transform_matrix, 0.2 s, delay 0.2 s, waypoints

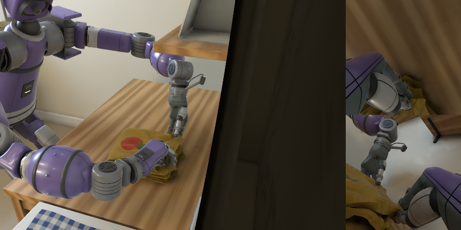R 662 -106 75, 22 65 -73, 24 69 69, 0, tips 16 38 125, 22 53 126, 8 51 126, -13 47 122. L 640 42 70, 17 -87 -47, 5 -47 88, 0, tips 14 -37 125, 22 -50 126, 5 -50 127, -13 -47 121. Base. Camera 921 -706 592, -32 81 -49, 92 39 3
right matrix: -0.945 0.238 0.223 0.662 0.326 0.686 0.651 -0.106 0.002 0.688 -0.726 0.075; gripper: 0.000; thumb: 0.016 0.038 0.125; index: 0.022 0.053 0.126; middle: 0.008 0.051 0.126; ring: -0.013 0.047 0.122
left matrix: 0.984 0.047 0.170 0.640 0.172 -0.466 -0.868 0.042 0.038 0.884 -0.467 0.070; gripper: 0.000; thumb: 0.014 -0.037 0.125; index: 0.022 -0.050 0.126; middle: 0.005 -0.050 0.127; ring: -0.013 -0.047 0.121
base: 0.000 0.000 0.000

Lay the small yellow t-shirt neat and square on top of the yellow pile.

right matrix: -0.946 0.237 0.222 0.663 0.325 0.686 0.651 -0.107 0.002 0.688 -0.726 0.073; thumb: 0.020 0.079 0.103; index: 0.018 0.027 0.113; middle: 0.005 0.038 0.119
left matrix: 0.984 0.047 0.170 0.640 0.172 -0.466 -0.868 0.042 0.038 0.884 -0.467 0.069; gripper: 0.001; thumb: 0.020 -0.078 0.103; index: 0.018 -0.026 0.113; middle: 0.006 -0.035 0.118
